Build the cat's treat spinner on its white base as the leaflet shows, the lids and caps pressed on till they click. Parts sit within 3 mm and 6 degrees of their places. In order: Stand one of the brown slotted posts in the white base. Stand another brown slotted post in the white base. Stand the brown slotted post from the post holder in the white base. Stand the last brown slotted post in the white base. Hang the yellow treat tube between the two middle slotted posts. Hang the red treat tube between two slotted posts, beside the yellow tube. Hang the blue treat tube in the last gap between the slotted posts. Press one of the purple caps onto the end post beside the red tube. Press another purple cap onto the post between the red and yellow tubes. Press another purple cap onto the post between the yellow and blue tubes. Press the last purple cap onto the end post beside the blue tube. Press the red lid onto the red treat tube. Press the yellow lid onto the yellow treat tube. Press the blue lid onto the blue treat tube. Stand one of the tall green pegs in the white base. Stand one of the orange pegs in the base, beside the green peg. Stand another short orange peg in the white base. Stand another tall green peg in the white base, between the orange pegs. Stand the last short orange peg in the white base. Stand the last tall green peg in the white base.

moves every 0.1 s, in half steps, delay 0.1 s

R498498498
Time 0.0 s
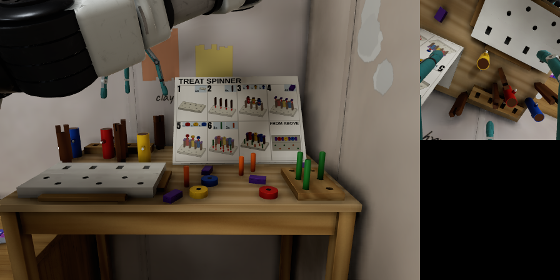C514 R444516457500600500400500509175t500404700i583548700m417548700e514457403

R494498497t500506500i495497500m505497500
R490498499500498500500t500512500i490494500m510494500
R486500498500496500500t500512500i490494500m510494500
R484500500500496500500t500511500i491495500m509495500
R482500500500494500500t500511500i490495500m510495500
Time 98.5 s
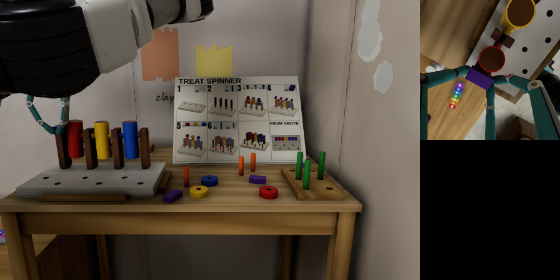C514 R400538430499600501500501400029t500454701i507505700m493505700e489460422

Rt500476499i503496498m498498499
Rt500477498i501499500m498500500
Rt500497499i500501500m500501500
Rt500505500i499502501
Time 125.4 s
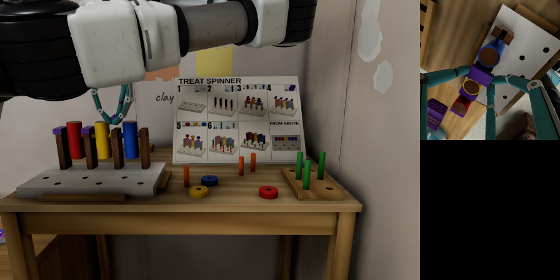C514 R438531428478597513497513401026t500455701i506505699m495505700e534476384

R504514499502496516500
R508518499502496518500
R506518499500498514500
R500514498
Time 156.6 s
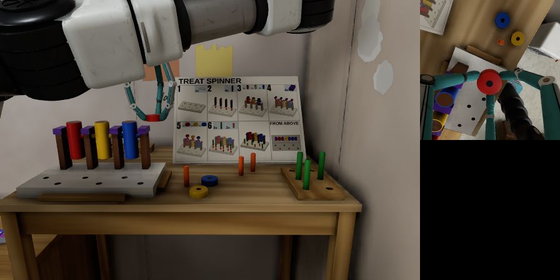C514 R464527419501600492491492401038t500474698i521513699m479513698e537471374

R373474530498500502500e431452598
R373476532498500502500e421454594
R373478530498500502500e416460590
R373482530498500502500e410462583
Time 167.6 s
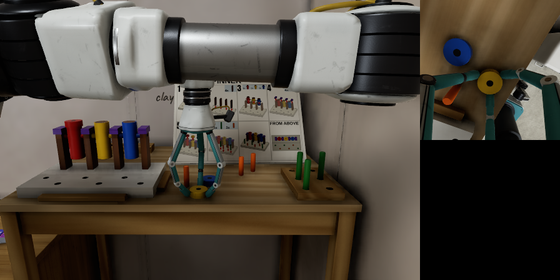C514 R494570403500600500491500400042t500473700i524514699m476514699e545497330

Rt500511497i484490495m516490495
Rt500519493i474485490m526485490
Rt500520494i474485490m527484490
hold
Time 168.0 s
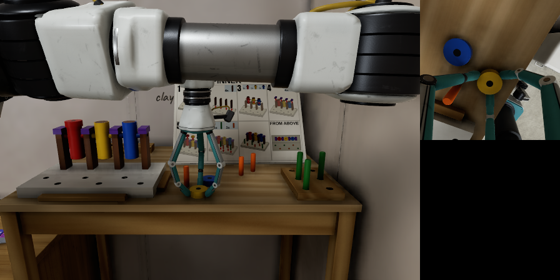C514 R494570403500600500491500400038t500475698i521513699m478514699e545497330

hold
R496490499
R496480499
R496470499
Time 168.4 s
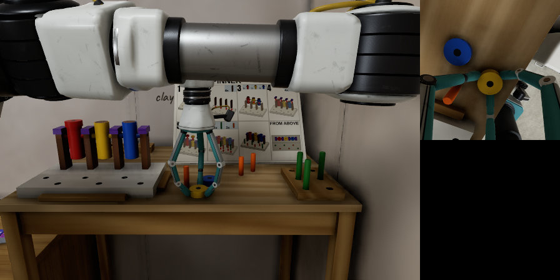C514 R493569403500600500491500400038t500475698i521513699m478513699e545497331

R496462499
R492454501498500500500
R485446504
R477440509496500499500
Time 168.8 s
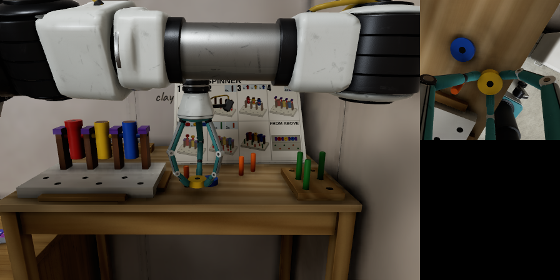C514 R492561403500600500491500400038t500475698i521513699m478513699e545496333

R468434512496500499500
R459430517496500499500
R449430521496500499500
R436428526496500499500
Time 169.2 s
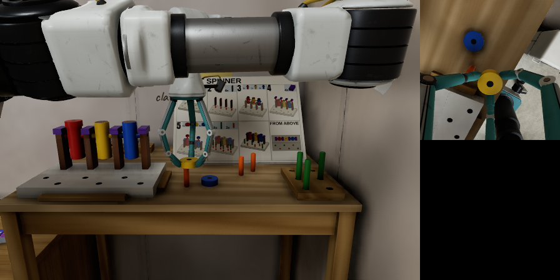C514 R487551406500600498491498400038t500475698i521513699m478513699e546492341

R425428532496500499500e486440593
R415428535494500499500t500518495i474486491m526483490e476426606
R408428540494500499500
R401432543494500501500
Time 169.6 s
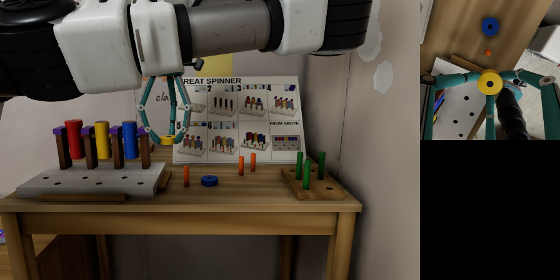C514 R472537412501600494491494401038t500475698i521513699m478513699e541478365

R397438545496500501500
R393444544496500501500
R391450546496500501500e432440600
R389458548496500501500e425444595
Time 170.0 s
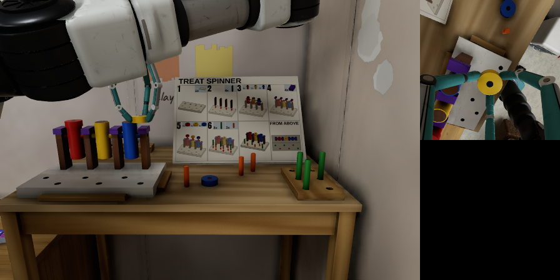C514 R454527421501600491491491401037t500475698i521513699m478513699e530465386

R389464548496500501500e421454591
R391476546496500501500e421462582
R397488545496500501500e421474576
R412506537
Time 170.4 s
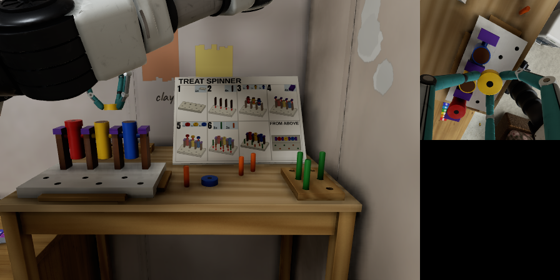C514 R434522429500599487491488401037t500475698i521513699m478513699e514457402

R432520529498500502500
R457528517
R477530507
R492520501
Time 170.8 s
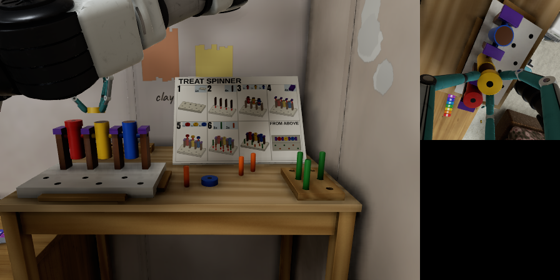C514 R425526434500599486491486401037t500475698i521513699m477513699e507458410

R496510497
hold
hold
hold
R509502507500500498500i475485490m527484489
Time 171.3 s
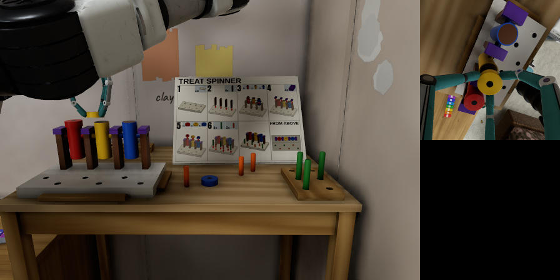C514 R425528434500599486491486401037t500475698i521513699m478513699e507458410

R519508513501500496500
R517510512
R507510505
R500508500
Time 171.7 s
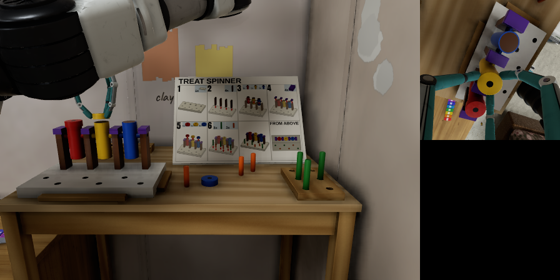C514 R428530436501599486491486401037t500475698i521513699m478513699e508459410

R498508498
R497504494
R497502492504500501500
R496500487512500500500
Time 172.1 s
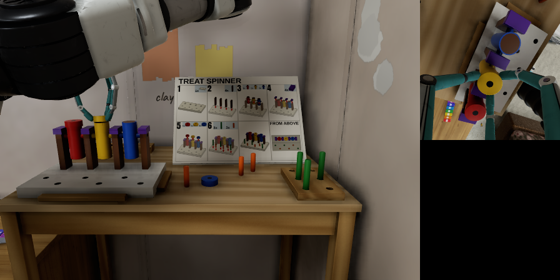C514 R428531435501599486491487401037t500475698i521513699m478513699e508460410

R498500486522500499500
R498502488522500499500
R497504492518500500500
hold
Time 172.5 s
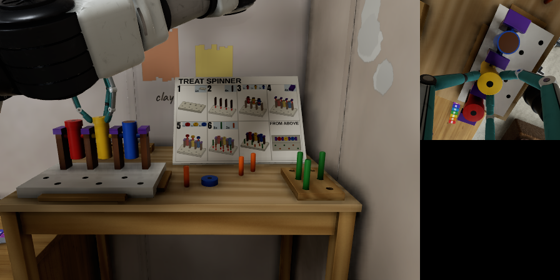C514 R428532434501600499491499400037t500475698i521513699m478513699e511458407

hold
hold
R498504500
R498510502
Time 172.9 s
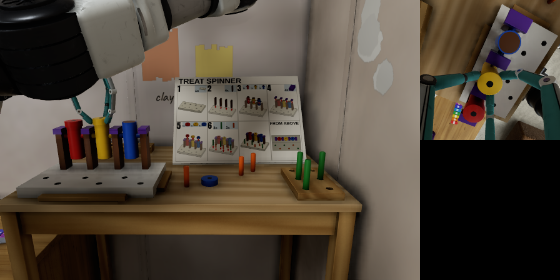C514 R428533434501600501491501400037t500475698i521513699m478513699e511458406

R498516502
R498518500
R498516498
R498518498
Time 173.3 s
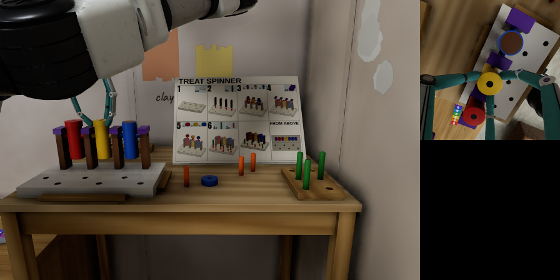C514 R428534435501600501491501400037t500475698i521512698m478513698e511459407

hold
R498514500
R498506500t500519494i475486491m525485491
R498500500
R498498500e501496496
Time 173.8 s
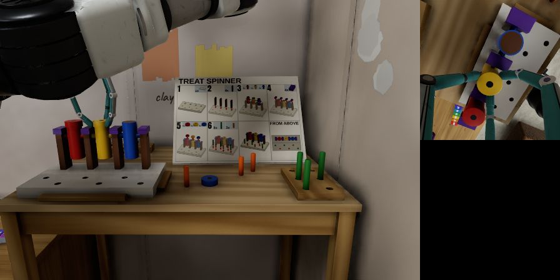C514 R428535435501600501491501400037t500475698i521512698m478513698e511460407

hold
R498500498
hold
hold
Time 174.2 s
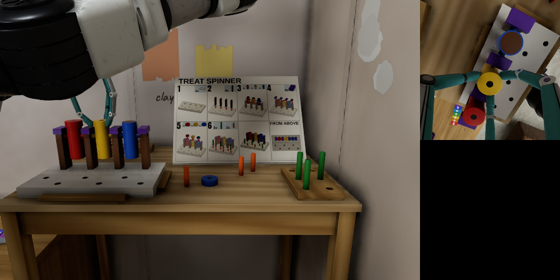C514 R428534435501600500491500400037t500475698i521512698m478513698e511459407

R498498500t500510497i487492496m513492496
R498496500t500499500i500500501m501500500
R498494500i501500500m499500500
R498492498t500499500i501501500m499501500
R498490498t500498500i501501499m499501500
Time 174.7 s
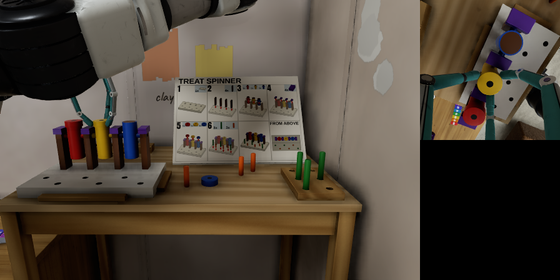C514 R428534435501600500491500400042t500473698i523513699m476514698e511458407

R498488498t500498500i502501500m498501500
R496480497t500494500i506503500m495502500
R496470497t500494501i506503501m495502501
R496466497i505503501m496502501
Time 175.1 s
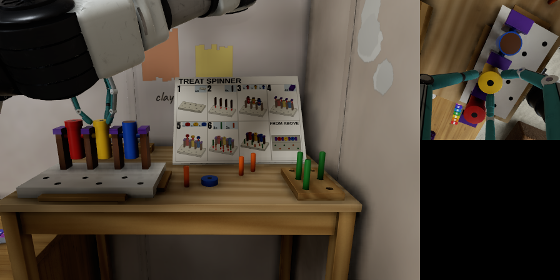C514 R428532435501600501491501400047t500470698i525515699m474516699e511458406

R496468497t500498501
R498478498
Ri501500500
hold
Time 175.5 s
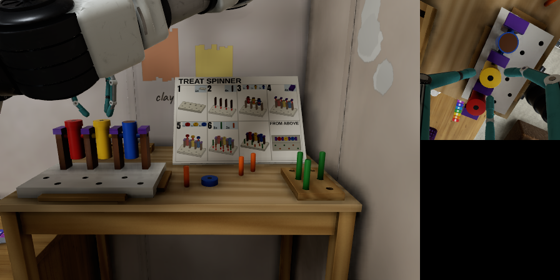C514 R428527435501600501491501400057t500465699i530518700m470517699e511456405

hold
R504484497500502500500t500499500
R515472494500506500500
R540470489500510500500
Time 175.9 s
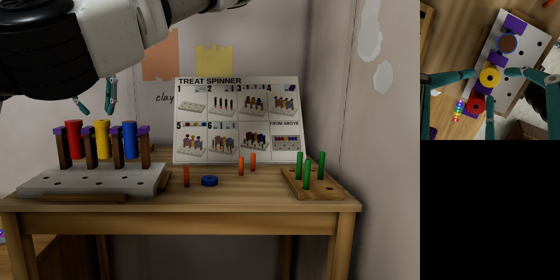C514 R429525435501600500490500400057t500465699i531517700m470517699e511456405

R565480484500514500500
R592498478500518500500e574526427
R608512476500520500500e582536414
R617526473500520500500
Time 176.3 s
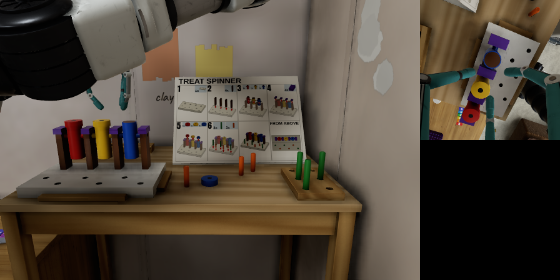C514 R441523432501600501481501402058t500464699i531517700m470517699e519457397

R617538473500520500500
R615546473500522498500
R612550474498522498500
R608554474498522498500
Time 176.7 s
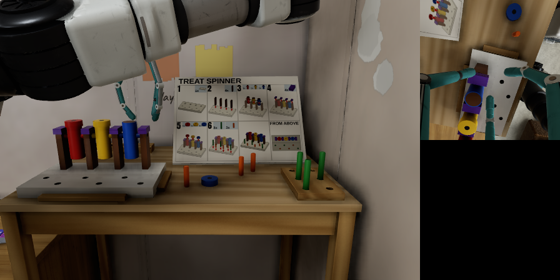C514 R465531427500600500467501406058t500464699i531517700m470517699e536470376

R606558476500522500500
R604564475500522500500
R602568475500520498500
R594570478500520498500
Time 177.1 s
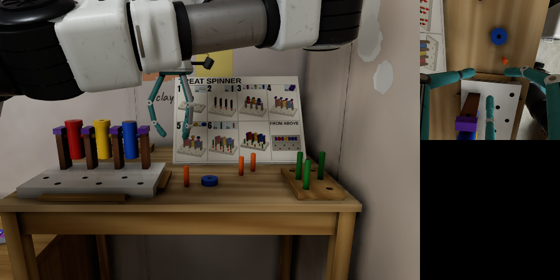C514 R485543423500600500454500411058t500464699i531517700m470517699e544483358

R583572481500520498500
R567570485500518498500
R548564488500514498500
R527554492500510500500
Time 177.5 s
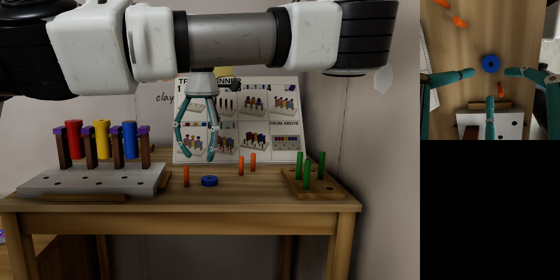C514 R498556420500600500445500417058t500464699i531517700m470517699e545490346

R513540496500506500500
R504524499
R500510498500502498500
hold
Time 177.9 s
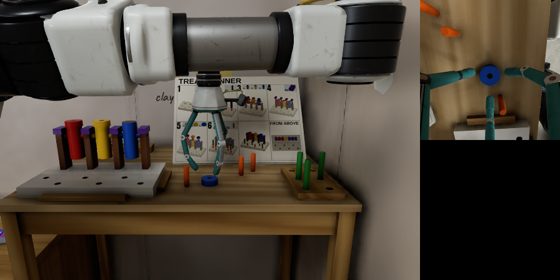C514 R500562420500600500442500418058t500464699i531517700m470517699e546492344

hold
R496496499
R496498499
R496510499
R498524498
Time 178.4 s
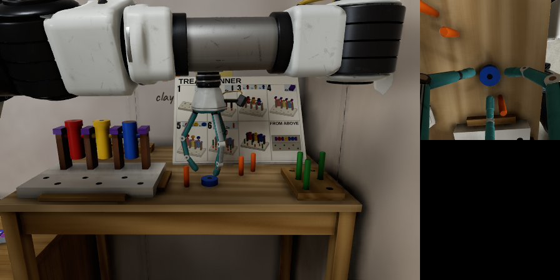C514 R500562420500600500442500418058t500464699i531517700m470517699e546492344

R498532498
R498532498
R498526498
R498516498
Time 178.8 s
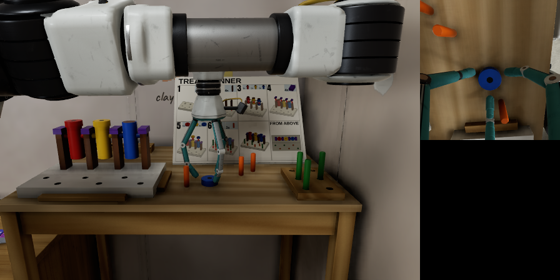C514 R500567420500600500442500418058t500464699i531517700m470517699e546493344

R498508498
hold
hold
hold
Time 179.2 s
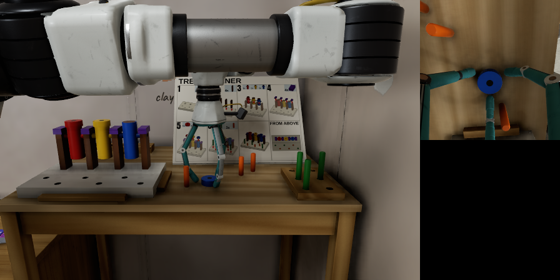C514 R500570420500600500442500418058t500464699i531517700m470517699e546493344

Rt500502500i497499500m502499500
Rt500508500i493496500m507496500
Rt500511500i490494500m509495500
Rt500502500i497498499m503498499
Rt500509498i488493497m512493497
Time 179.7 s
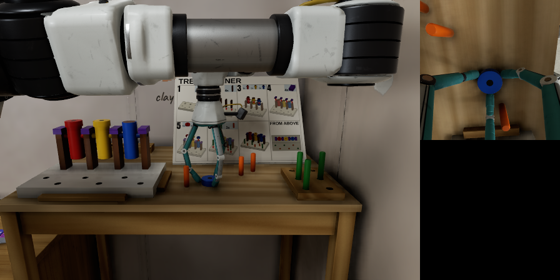C514 R500570420500600500442500418042t500473699i523514700m477514700e546493344

Rt500516495i478488492m522487492
Rt500522493i472484490m528484490
hold
hold
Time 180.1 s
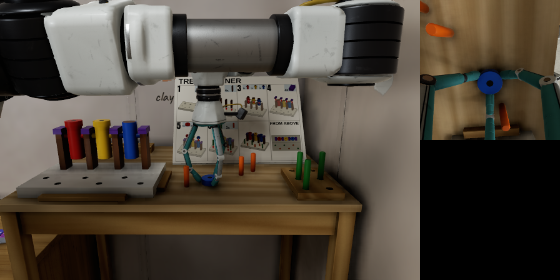C514 R500570420500600500442500418038t500475698i522513699m478512699e546493344

R496490499t500519495
R496480499
R496468499
R496460499
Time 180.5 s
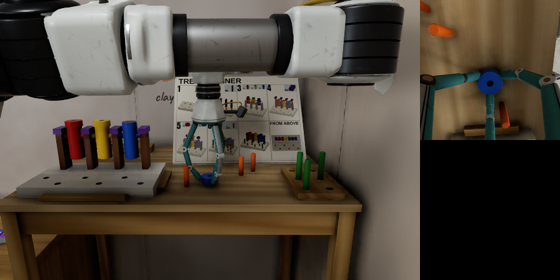C514 R500568420500600500442500418038t500475698i522513699m478513699e546493344

R492450499498500500500
R486444502
R477436505496500499500
R467430506496500501500
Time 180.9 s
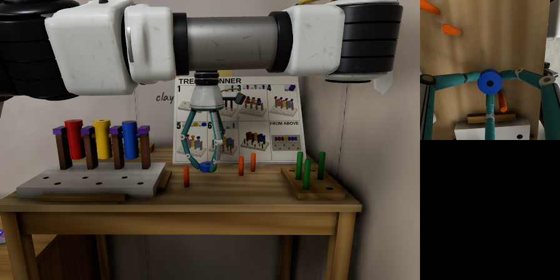C514 R499559420500600499442499418038t500475698i522513699m478513699e546491345

R454426510494500501500
R444424515t500518495i472485489m528485489
R429424519494500499500
R417424521494500499500e476430577
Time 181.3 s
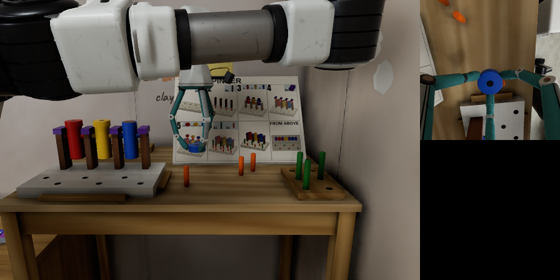C514 R489545423500600496442497419038t500475698i522513699m478513699e544485358

R404428524494500499500
R396430527494500499500
R387438528492500501500
R383444529
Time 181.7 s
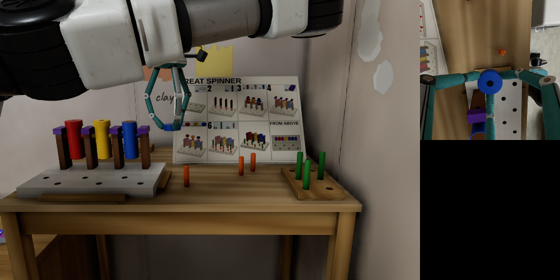C514 R471532427501600492442493419038t500475698i522513699m478513699e536471376

R383454529494500501500e439448593
R388462526494500501500e436452584
R400476523e440460571
R415488519496500501500
